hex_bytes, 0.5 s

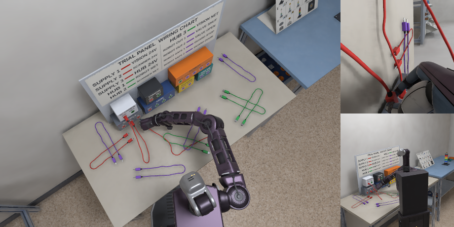R -169 1278 472, -43 73 53, -77 0 -64, 2, tips 13 29 104, 14 49 105, 5 37 53, -8 36 47, -19 35 43. Base. Camera 1322, -1 92 38, 100 1 0

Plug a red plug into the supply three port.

7AB80484E86C8B786DFFF8007E18037FD811803800800800800800800800800800800800800
